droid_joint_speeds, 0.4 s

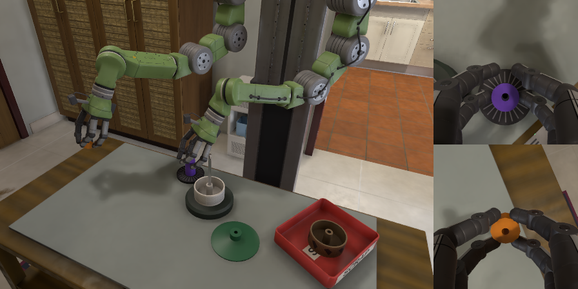R joints 24 -4 64 44 152 91 -120, 605 -434 983, 43 -20 -88, -36 -93 4, 9, tips 19 -13 145, 18 12 146, -18 13 145, -18 -14 145. L joints -41 -13 47 68 158 80 -114, 488 -156 928, 42 -38 -82, -67 -74 0, 12, tips 19 13 146, 18 -14 146, -18 -23 147, -18 23 147. Torso joints 796. Base. Camera 1142 232 1467, -77 -34 -54, -41 91 2

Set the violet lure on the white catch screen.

[0.00, 0.00, 0.00, 0.00, 0.00, 0.00, 0.00, 1.00, 0.000, 0.000, 0.000, 0.000, 0.000, 0.000, 0.000, 0.000, 0.000, 0.000, 0.000, 0.000, 0.00, -0.03, 0.34, 0.13, -0.22, 0.56, -0.21, 1.00, 0.000, -0.021, -0.010, 0.000, 0.031, -0.015, 0.000, 0.033, -0.014, 0.000, -0.032, -0.013, 0.000, 0.000, 0.000, 0.000]
